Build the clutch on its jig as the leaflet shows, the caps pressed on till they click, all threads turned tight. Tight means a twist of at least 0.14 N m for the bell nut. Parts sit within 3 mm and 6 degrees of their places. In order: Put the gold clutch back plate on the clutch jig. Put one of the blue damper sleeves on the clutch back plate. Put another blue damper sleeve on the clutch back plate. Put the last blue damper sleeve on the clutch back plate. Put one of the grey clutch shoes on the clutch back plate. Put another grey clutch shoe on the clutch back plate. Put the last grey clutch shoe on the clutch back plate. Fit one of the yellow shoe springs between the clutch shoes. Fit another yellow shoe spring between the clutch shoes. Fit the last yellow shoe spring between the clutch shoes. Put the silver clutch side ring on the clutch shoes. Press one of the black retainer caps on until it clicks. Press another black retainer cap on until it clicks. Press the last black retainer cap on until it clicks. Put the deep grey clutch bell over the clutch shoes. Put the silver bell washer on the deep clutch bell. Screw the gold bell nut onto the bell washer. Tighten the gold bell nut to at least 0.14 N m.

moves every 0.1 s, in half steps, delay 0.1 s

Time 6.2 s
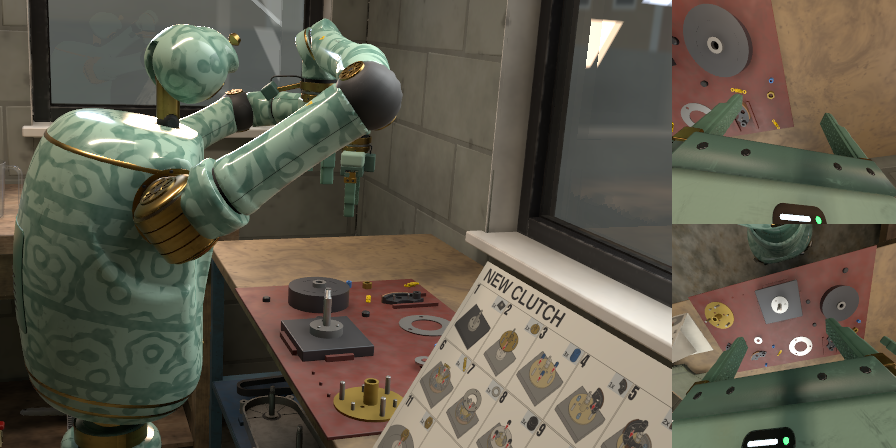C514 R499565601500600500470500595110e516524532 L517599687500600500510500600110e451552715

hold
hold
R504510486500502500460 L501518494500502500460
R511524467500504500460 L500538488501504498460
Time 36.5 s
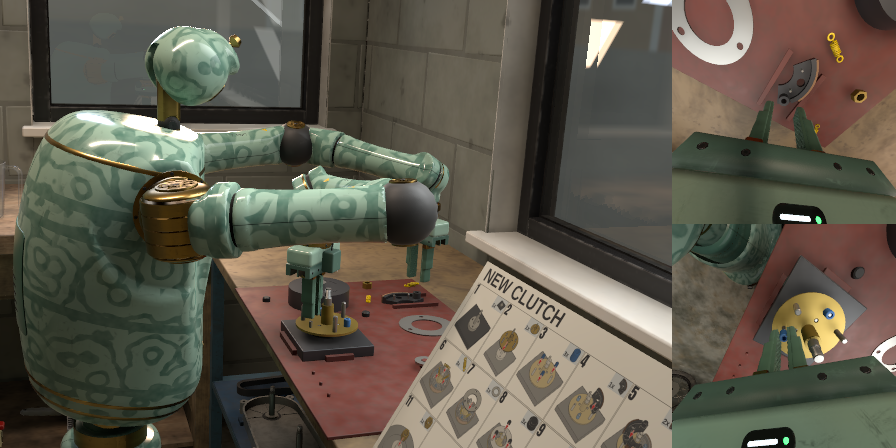C514 R500626592501600500546500589010e531563528 L553628660500600499437501578029e485564684

hold
hold
R498502499
R498504499
R498506499
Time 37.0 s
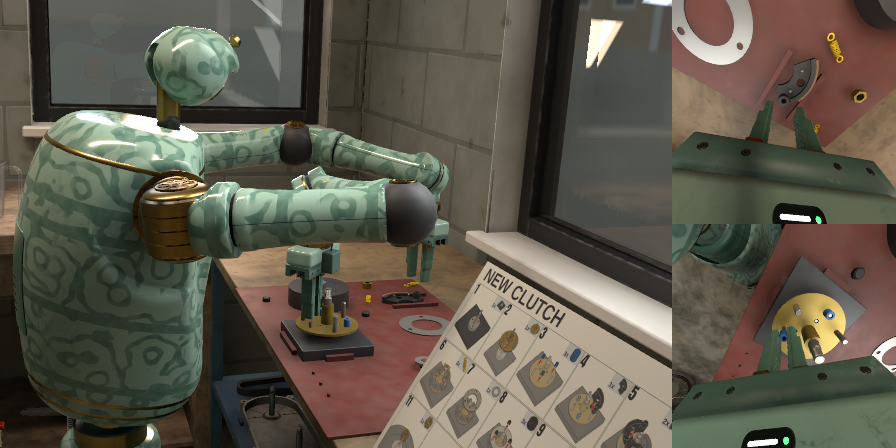C514 R500626592501600500546500589010e531563528 L553628660500600499437501578029e485564684

R500508500
R500510500
R498508499
R498508499
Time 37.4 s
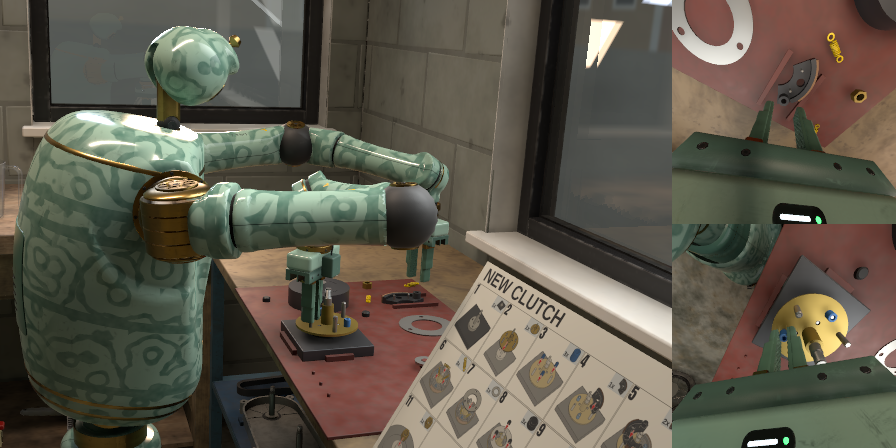C514 R500628592501600500546500589010e531564528 L553628660500600499437501578029e485564684

R498508499
R500508500
R500508500
hold
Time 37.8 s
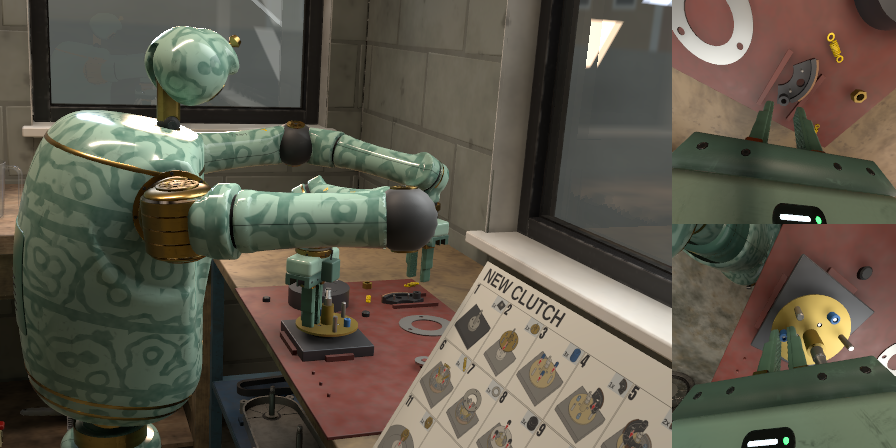C514 R500630592501600500546500589010e531565528 L553628660500600499437501578029e485564684

R498502499
hold
hold
R500500500
hold
hold
hold
R498500499500500500510
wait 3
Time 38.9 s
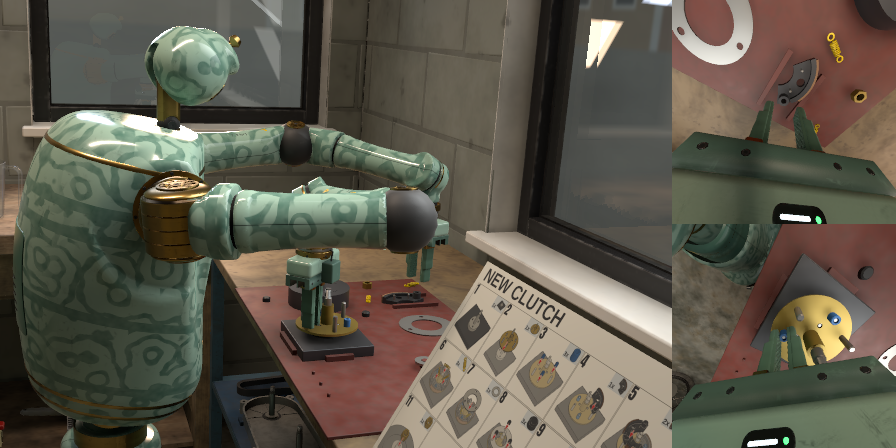C514 R500631592501600500546500589010e531565528 L553628660500600499437501578029e485564684

hold
hold
R500490500
R498470499
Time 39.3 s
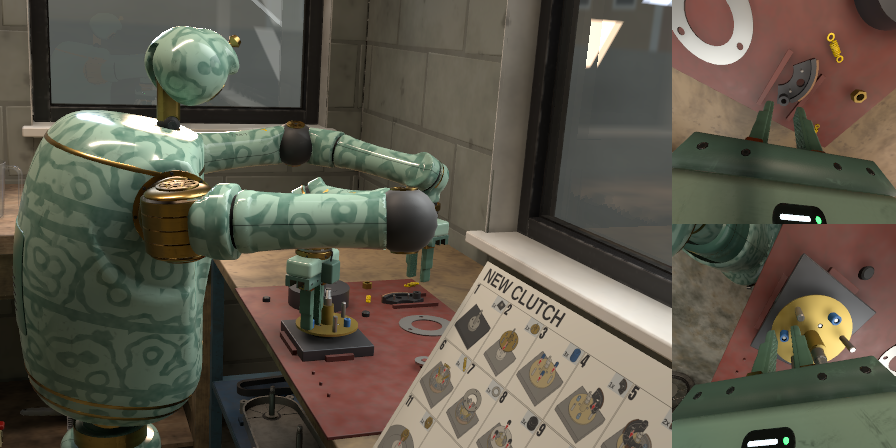C514 R500631592501600500546500589020e531565528 L553628660500600499437501578029e485564684

R498446499
R500418500
R504402500
R517400499
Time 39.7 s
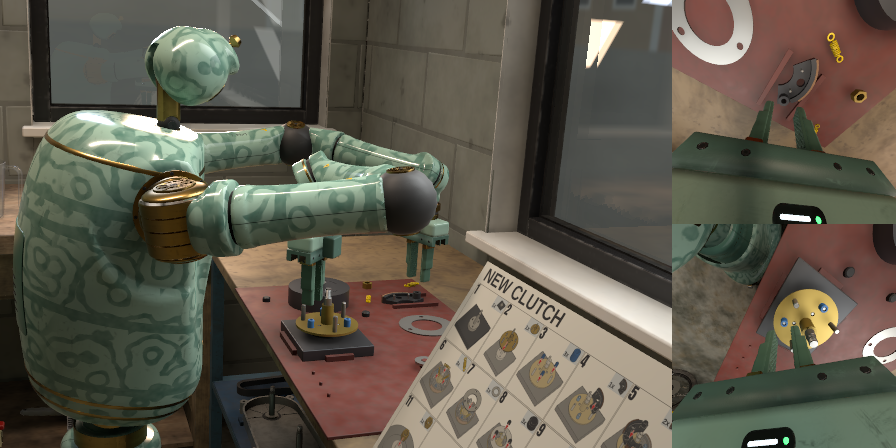C514 R500616592501600500546499589020e530558527 L553628660500600499437501578029e485564684

R538426495500502500508
R570478488500504500500
R595520485
R604538486498504499500
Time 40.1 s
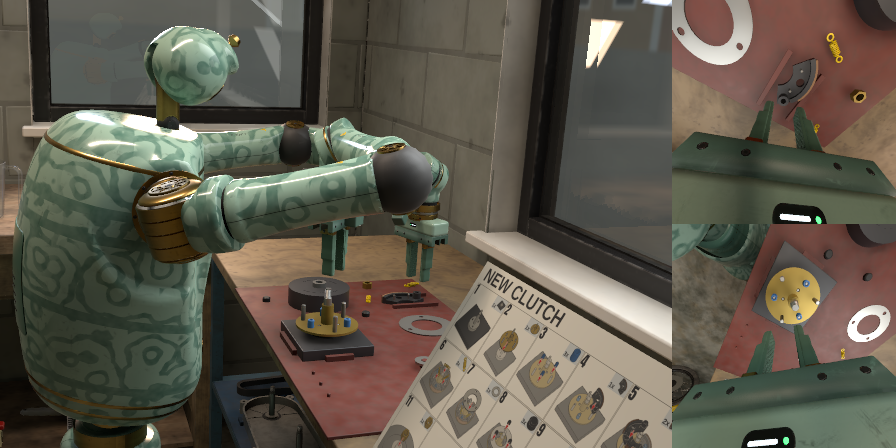C514 R511606590500600501547499588028e527550521 L553628660500600499437501578029e485564684

R603542485498504499500
R602542486500504500500
R603542485500504500500
R605542484499504497500
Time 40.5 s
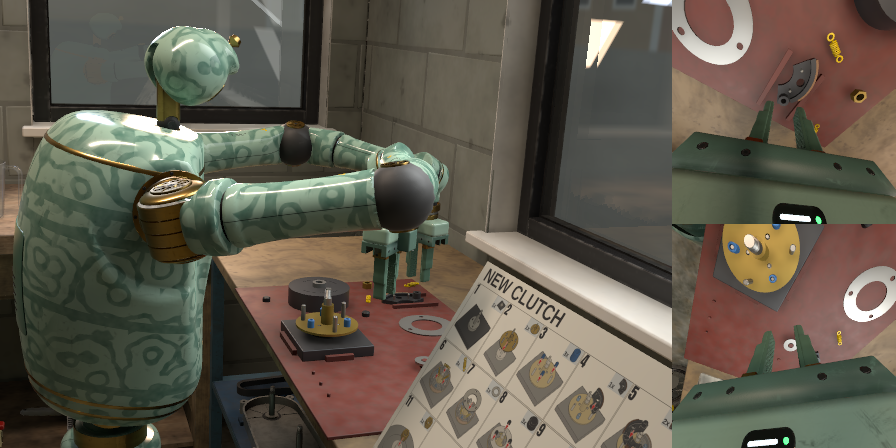C514 R534615587499600500550500587028e528555516 L553628660500600499437501578029e485564684

R603542485499504497500
R603540485501504498500
R598540484501504498500
R589536488499504497500
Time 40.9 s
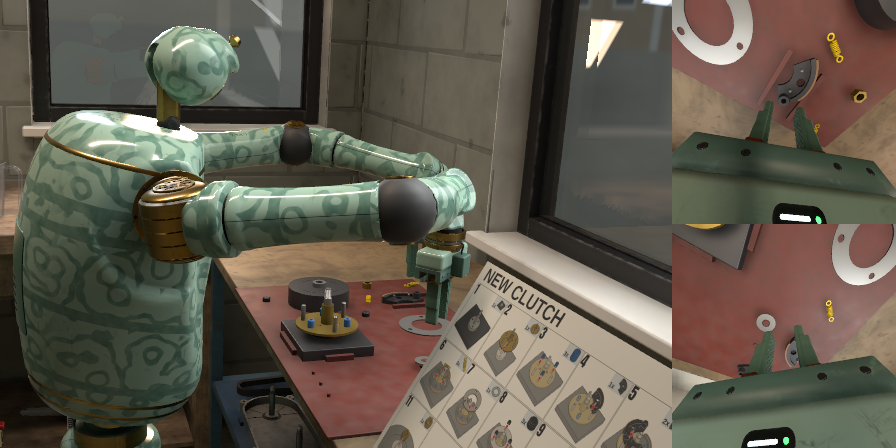C514 R556623584499600500552500585028e529560517 L553628660500600499437501578029e485564684

R566528491499504497500
R534514495
hold
R500500500
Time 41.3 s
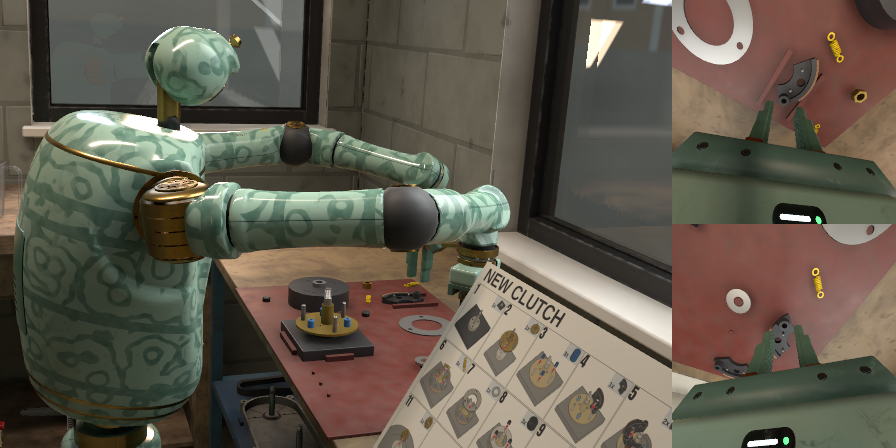C514 R568628582499600500554500584028e530563522 L553628660500600499437501578029e485564684

hold
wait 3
R499498502
hold
hold
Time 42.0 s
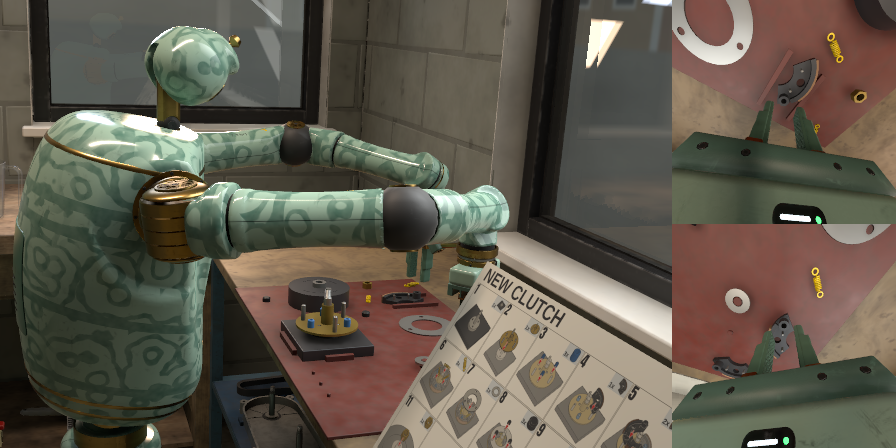C514 R568628582500600500554500584028e530563522 L553628660500600499437501578029e485564684

hold
R498516499
R498532499
R498534499
